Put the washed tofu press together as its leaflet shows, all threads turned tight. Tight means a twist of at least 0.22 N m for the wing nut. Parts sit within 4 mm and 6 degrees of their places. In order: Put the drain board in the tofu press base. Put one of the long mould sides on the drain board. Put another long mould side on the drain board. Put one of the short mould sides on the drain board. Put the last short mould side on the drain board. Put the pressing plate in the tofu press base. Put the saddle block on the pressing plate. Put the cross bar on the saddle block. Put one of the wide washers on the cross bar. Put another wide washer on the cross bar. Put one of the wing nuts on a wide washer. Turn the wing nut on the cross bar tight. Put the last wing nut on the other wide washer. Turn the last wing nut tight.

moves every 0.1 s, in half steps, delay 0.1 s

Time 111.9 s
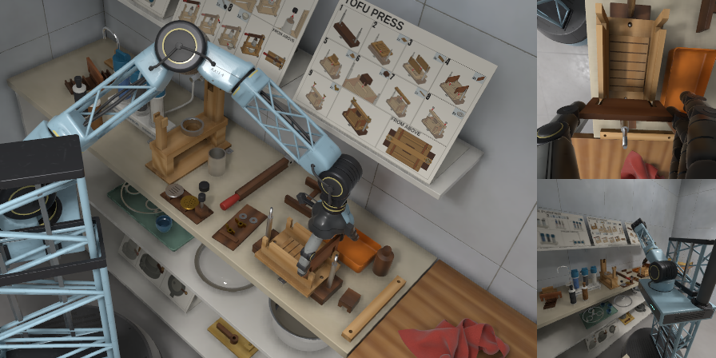C544 R565822511500600502568498574134t500420677i530596676m500577679r470603673e471705559

R500542500e514522506
R499540501
R499538501
R500522500
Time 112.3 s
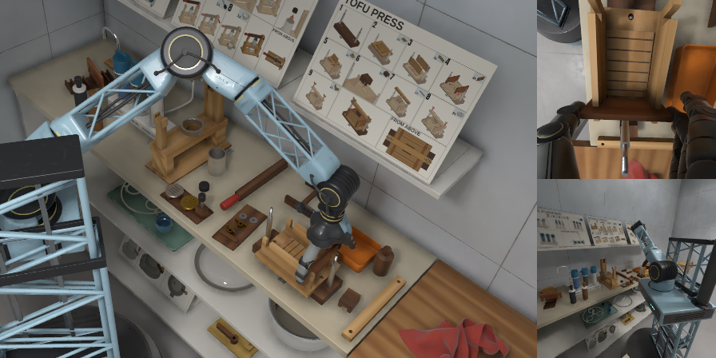C544 R565830511500600502568498574134t500420677i530596676m500577679r470603673e474709560

hold
hold
Rt500510502i500499500m500483502r500504498
Rt500503501m500494501r500501499
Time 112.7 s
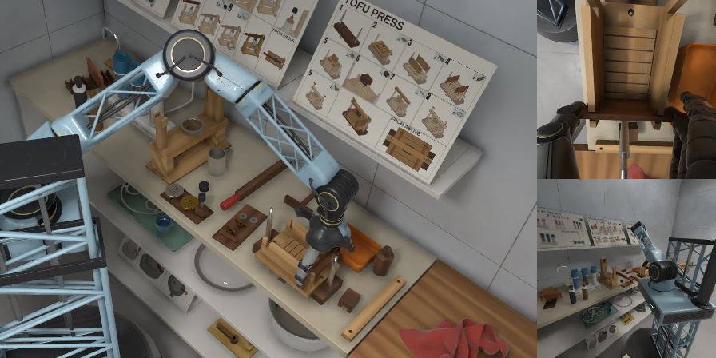C544 R565833511501600502568498574134t500420677i530596676m500577679r470603673e475710559

Rt500499500i500501500m500501500r500499500
Ri500501500r500499501
Rt500499500
Rm500500501
Rt500496501i500503498m500504501r500502499
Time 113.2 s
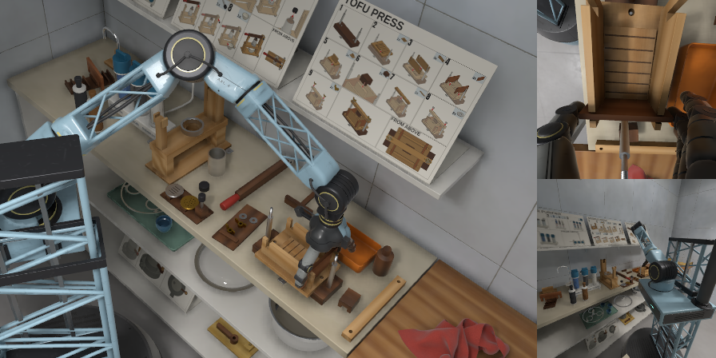C544 R565833511501600502568498574138t500418677i530596676m500580679r470604673e475710560

Rt500493500i500512494m500508500r500508495
Rt500493499i500517490r500514490
Rt500496499i500516490m500504499r500511492
R500496500i500512491r500506495
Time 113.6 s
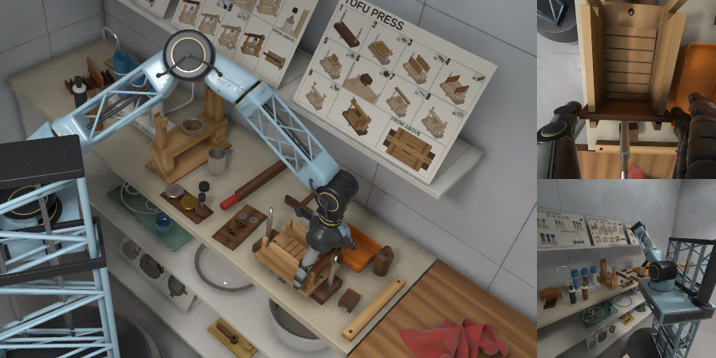C544 R565833511501600502568498574152t500411676i530608670m500587679r470612667e475710559

R500480500i500512490r500509492
R499462501t500499500i500510492r500509492
R497454503m500501500r500511490
R493458507t500498500i500504497m500503500
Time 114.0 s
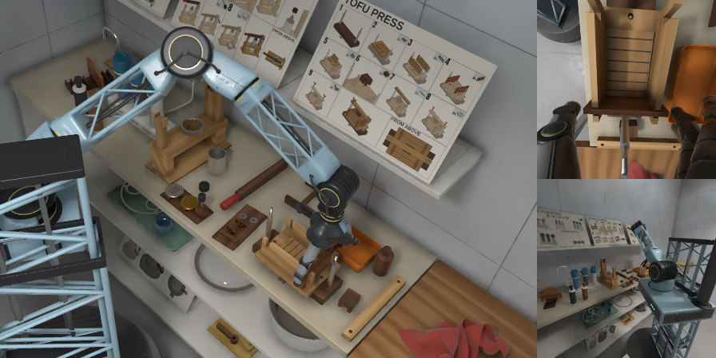C544 R565828511501600502568498573152t500410676i530622659m500588678r470617664e474709559

R474466522501504501500t500498500r500509492
R452470542501510501500e456466532
R430470560501514501500r500505496e439458546
R420472570503516503500r500503497e429454550
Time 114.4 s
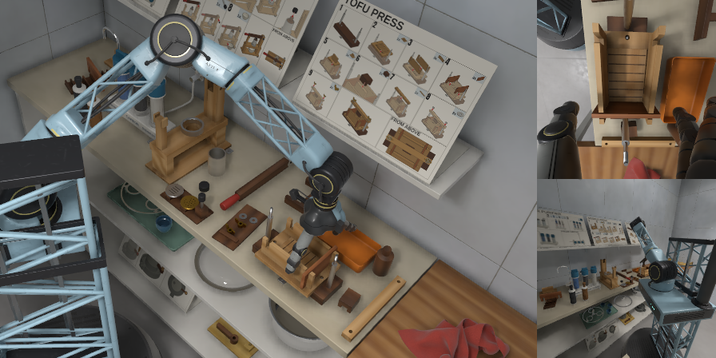C544 R558822517501600503571497571152t500407676i530625657m500591678r470623659e468702562

R416474574503518503500
R414476576503518503500r500501499
R413478577503518503500
R414478576503516503500e416458535
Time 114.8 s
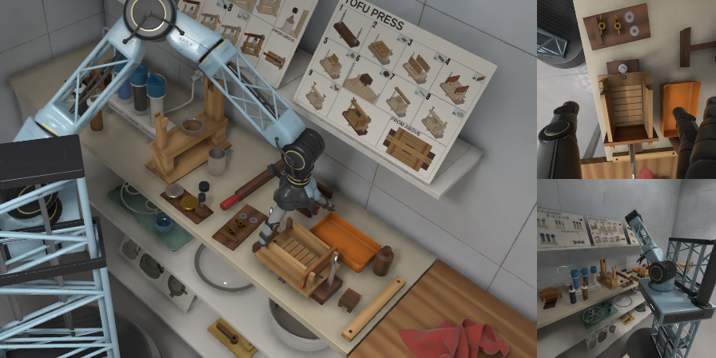C544 R541817532500600505579497561152t500407676i530625657m500591678r470625657e452692571

R414478576503516503500e415460533
R413478577503516503500e412462527
R414478576504518501500e411460520
R414478576504518501500e411464515
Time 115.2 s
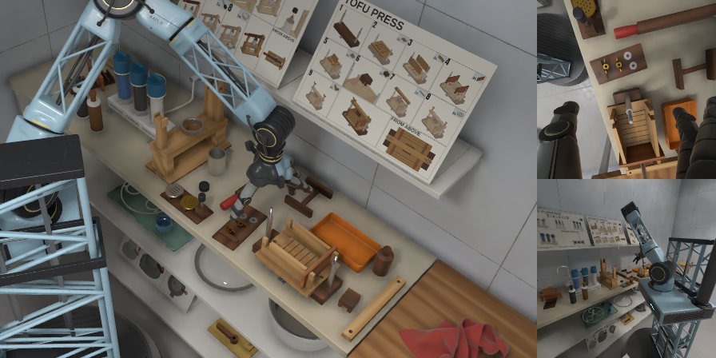C544 R524812547501600507586496551152t500407676i530625657m500591678r470625657e434683577

R414478576503516503500e411464512
R414480576503516503500e409468508
R416482577504516501500
R417482576504516501500e418456468
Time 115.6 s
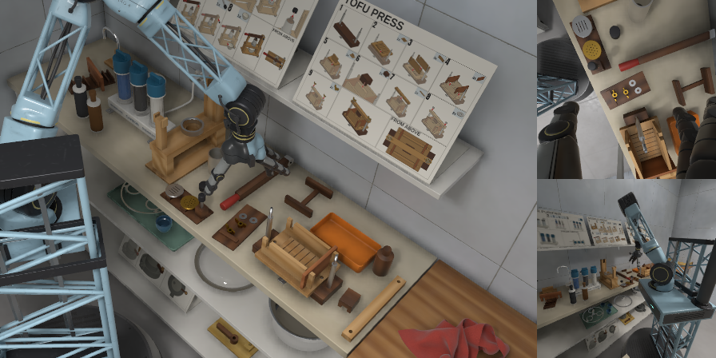C544 R507808563501600510592495540152t500407676i530625657m500591678r470625657e415676580

R417482573504516501500e428444433
R416480574504518501500e437440410
R414482576504518501500e444446403
R416482580504518501500e454454405
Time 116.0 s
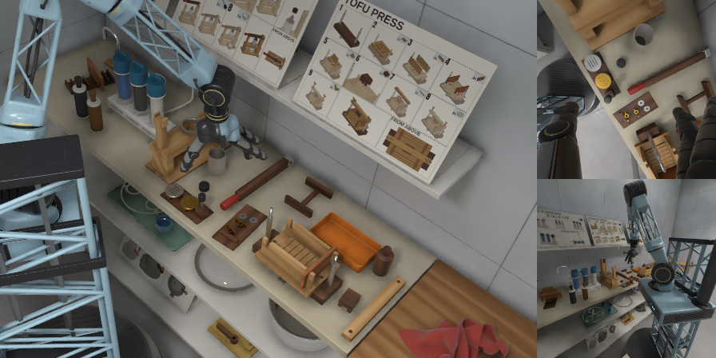C544 R490804578502599512596494528152t500407676i530625657m500591678r470625657e399665569

R417484578504518501500e464462409
R416482577504518501500e470470418
R414484578504518501500e468478436
R414484578504520499500e465484456
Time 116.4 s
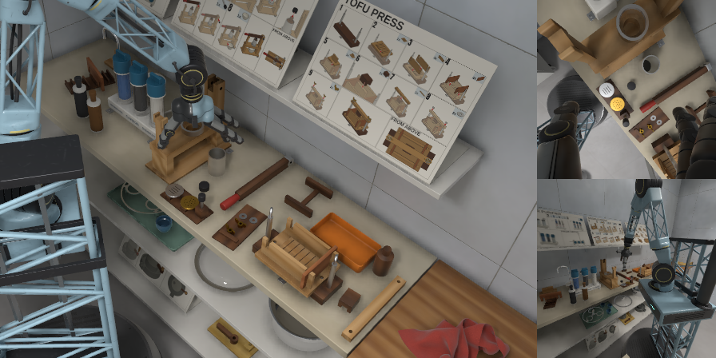C544 R473801594504599514599494515152t500407676i530625657m500591678r470625657e391657551

R414486581504520499500
R413488580506520500500
R416488580504520501500
R416488580504520501500
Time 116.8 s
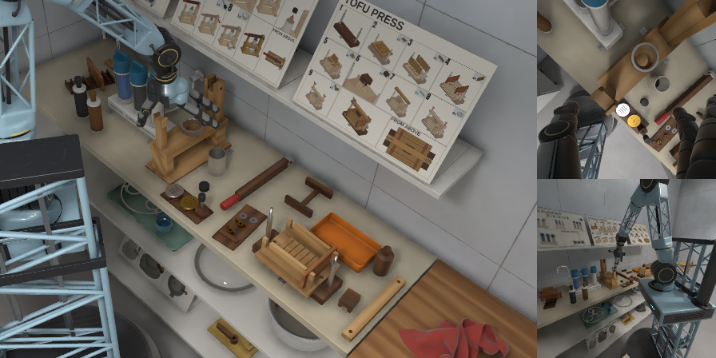C544 R455798610507598516600493501152t500407676i530625657m500591678r470625657e384655544

R414488581504520499500
R416490580504522499500
R416490580506522500500
R417492581506522500500
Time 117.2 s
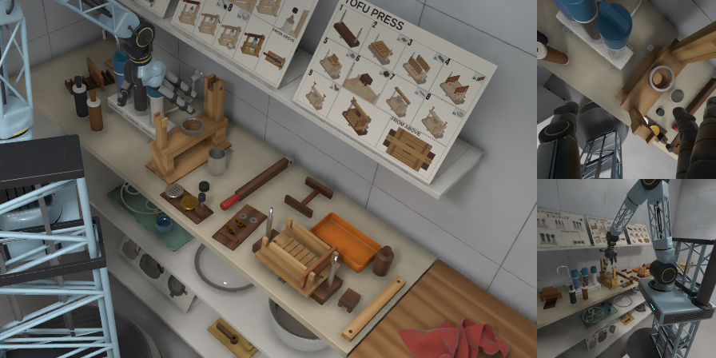C544 R439796626510598517599492486152t500407676i530625657m500591678r470625657e378655544

R417492581504520499500
R417492581504520499500
R416492583504522499500
R417494581506522500500
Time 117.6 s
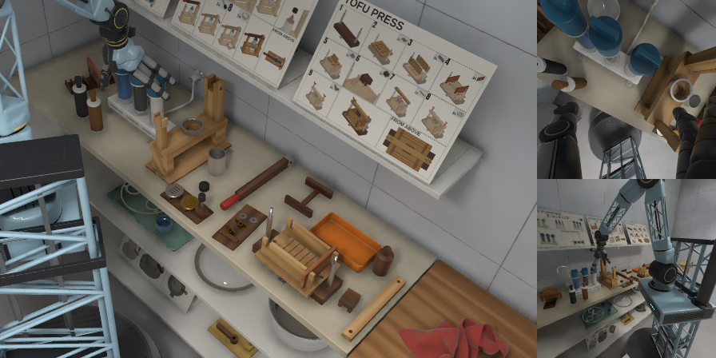C544 R422795642514597517595492471152t500407676i530625657m500591678r470625657e369656549

R417494584504522499500
R420496584504522499500
R419496586504522499500
R419498586504522499500
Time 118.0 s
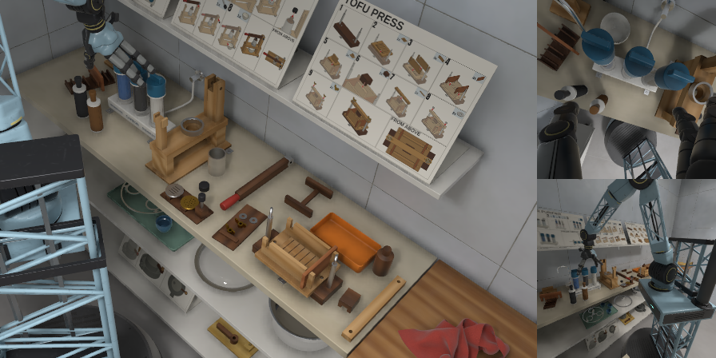C544 R405793659518597517589491455152t500407676i530625657m500591678r470625657e356661558

R420500587504522499500
R420502587504520499500
R423506587504520499500
R427510588504522499500
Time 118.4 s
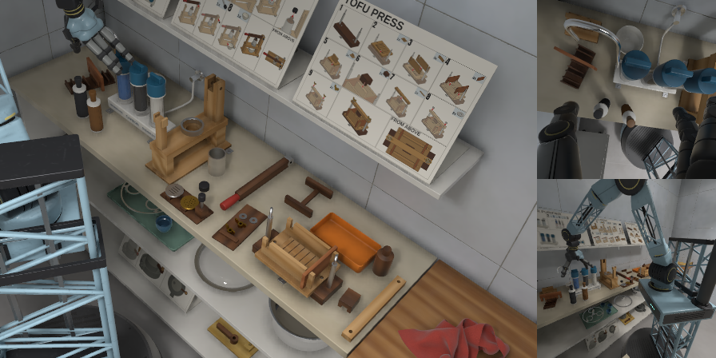C544 R389793677522596516581492442152t500407676i530625657m500591678r470625657e340670569

R428518590504522499500
R431526593506522500500
R440536590506522500500
R450546586506522500500
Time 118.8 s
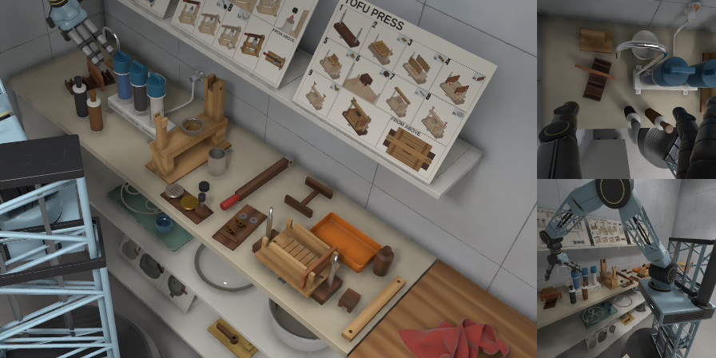C544 R375797695525596514570492429152t500407676i530625657m500591678r470625657e327683582

R462558579507518501500
R475568572508516503500
R490578564508514503500
R499586557507512504500
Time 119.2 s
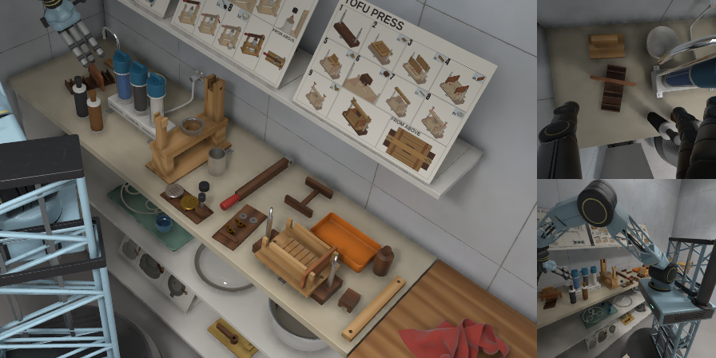C544 R368810710526595514560495420152t500407676i530625657m500591678r470625657e320699595

R508590551507510504500
R518590544510508504500
R518580533508506503500
R518558521506504503500
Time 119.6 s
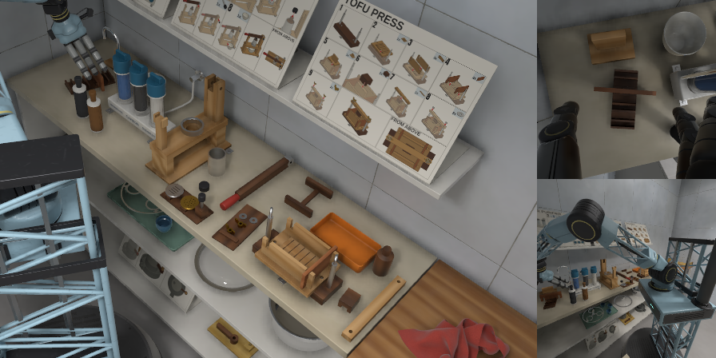C544 R369828720525595516554500416152t500407676i530625657m500591678r470625657e321713607

R513530510
R508510503
hold
hold
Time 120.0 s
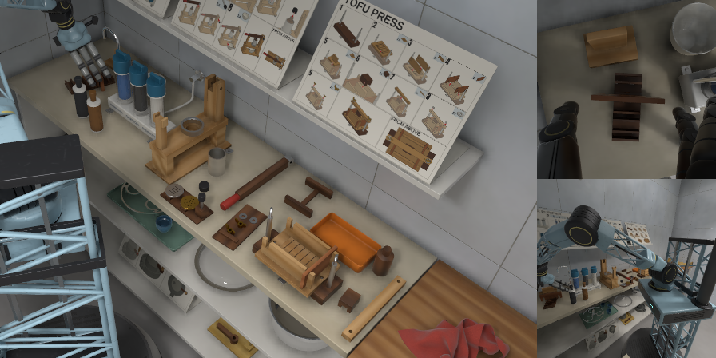C544 R371834722525595517552502415152t500407676i530625657m500591678r470625657e322718611

hold
hold
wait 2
R507512501496500504500
R513524504491502508500
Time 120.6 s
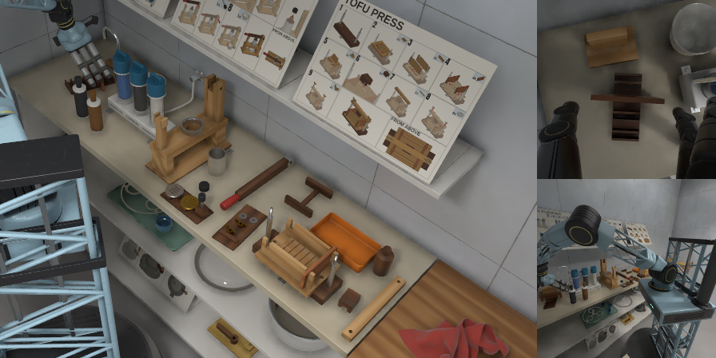C544 R371834722524595517553502415152t500407676i530625657m500591678r470625657e322717611

R521534507489502511500
R518532510489500511500
R517528509490500510500
R511526506493500507500
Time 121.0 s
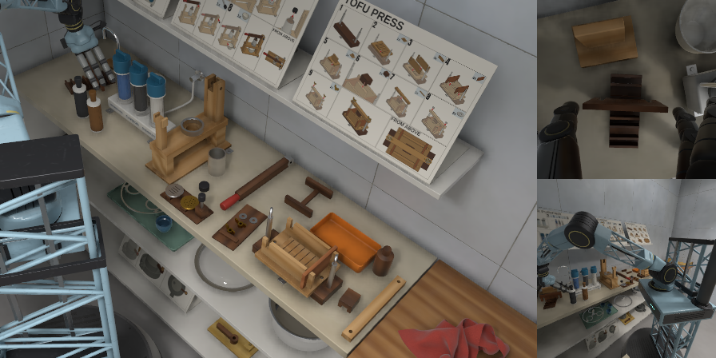C544 R374840724518598510552499414152t500407676i530625657m500591678r470625657e329721617

R506516503
R500504503500500503500
hold
R500500500t500502500m500498500
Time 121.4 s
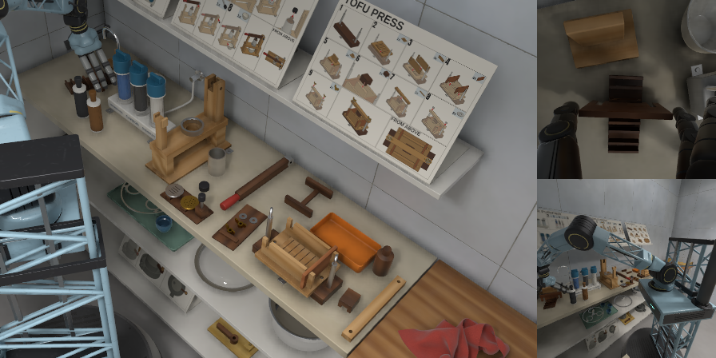C544 R375843724515599507552498414152t500407676i530625657m500591678r470625657e333724620

Rt500505500m500494500
Rt500508500m500491500
Rt500510499m500490499
Rt500510499m500490499
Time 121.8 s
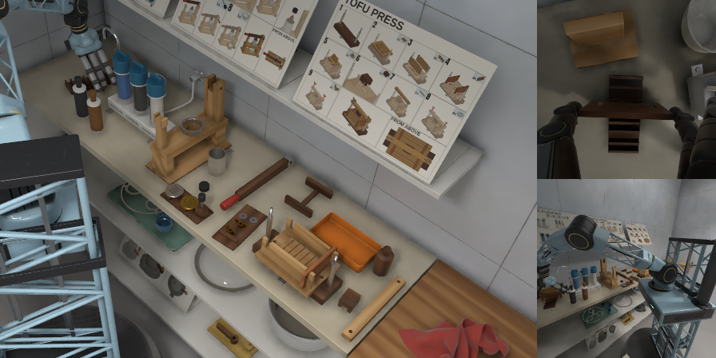C544 R375843724515599507552499414145t500414676i530625657m500583679r470625657e333724620

Rt500509499m500497499
Rt500501501m500497501
Rt500502503i500497502m500487504r500496504
Rt500507504i500493506m500476504r500493506
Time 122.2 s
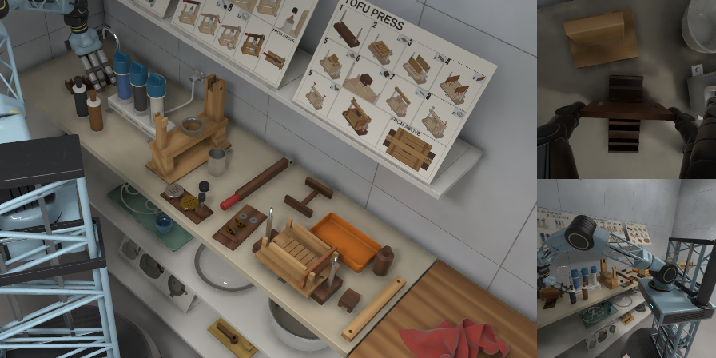C544 R375843724515599508552499414137t500419676i530625657m500580678r470625657e333724620

Rt500512504i500493506m500475504r500493506
Rt500516503i500492506m500476502r500492506
Ri500492506r500492506
Ri500492506r500492506
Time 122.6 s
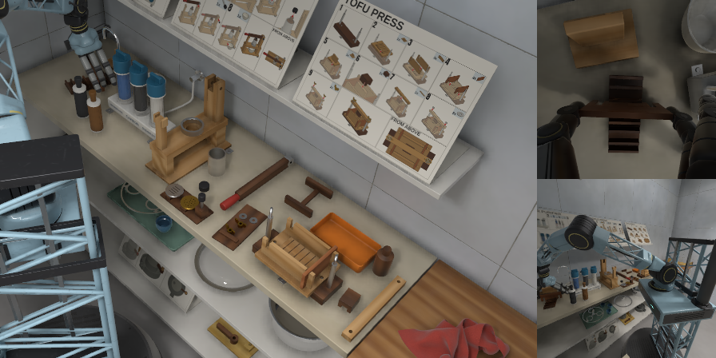C544 R375843724515599508552499414135t500419677i530616664m500577679r470616664e333724620

Rt500513503i500492505m500475503r500492505
Ri500492505r500492505
Ri500492505r500492505
R500490500i500492505r500492505
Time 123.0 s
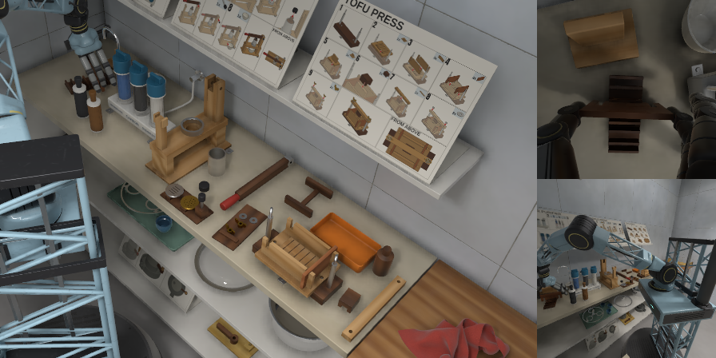C544 R375843724515599508552499414135t500419677i530606671m500578678r470607670e333724620

R500470500e493492493
R497458497e490484487
R489460491500498497500e486480483
R482454484499496496500
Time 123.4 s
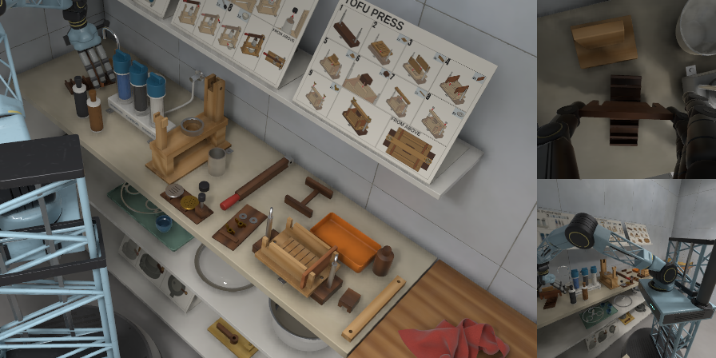C544 R375837724515599508552499414134t500419677i530600675m500577679r470600674e332722619

R475436477497492491500
R473414467497492489500
R478402460499492487500
R489402452499494487500
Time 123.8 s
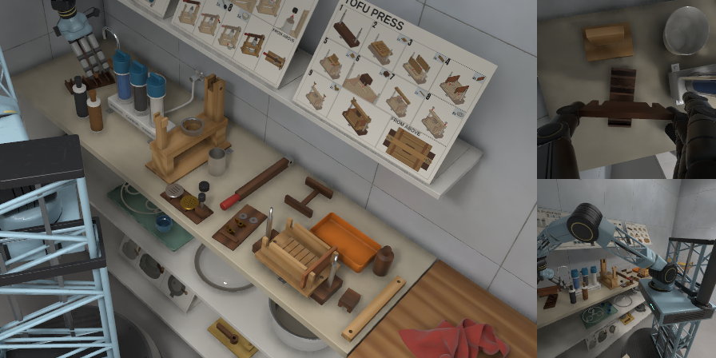C544 R370823719521598508556495417134t500419677i530599675m500577679r470600675e327714612

R502410445499498487500
R513424436499502490500
R520436432499506493500
R530444425497510494500
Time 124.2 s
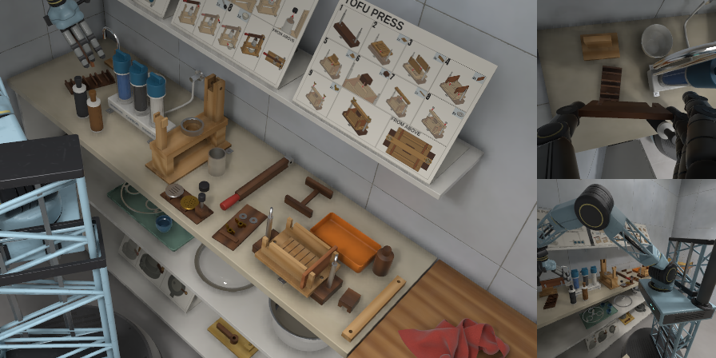C544 R371806707527596508556491418134t500419677i530599675m500577679r470600675e322702599

R536452420497512494500
R545458414499514496500
R552460407499516496500
R559464406499518499500
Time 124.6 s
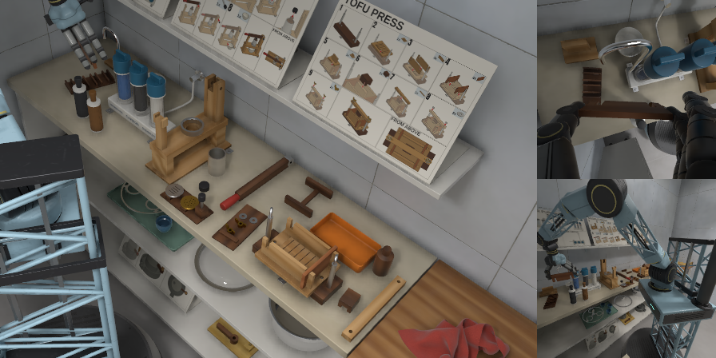C544 R379797691530595506549490414134t500419677i530599675m500577679r470600675e321691587

R560468404499518499500
R565470406499520499500
R567474406499520499500
R569476407499520499500
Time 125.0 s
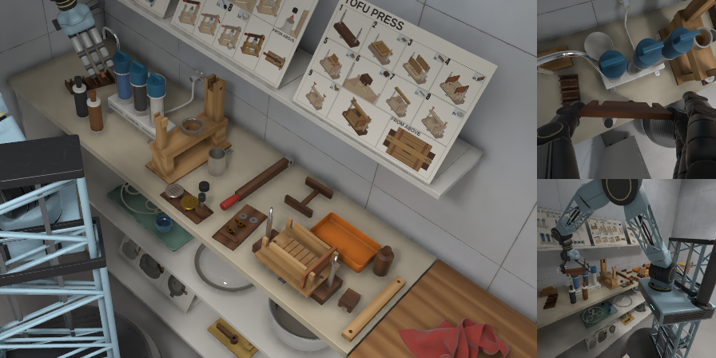C544 R391791672531595503538490408134t500419677i530599675m500577679r470600675e323681575

R573478409499520499500
R574478410499520499500
R577480413497518500500
R580480416499518501500
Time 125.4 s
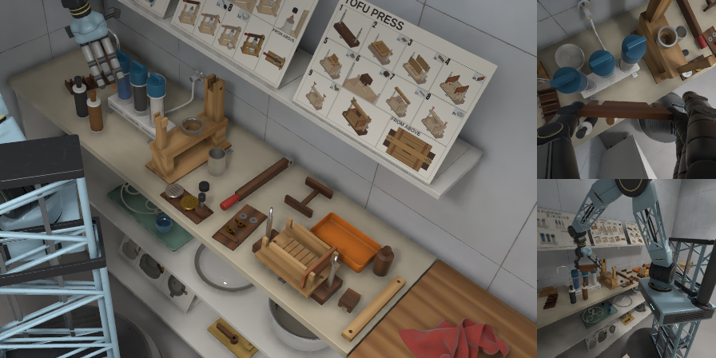C544 R405786654531595499526490404134t500419677i530599675m500577679r470600675e327674566

R583478416500518500500
R583480416500518500500
R583482419499518499500
R586482422497518500500
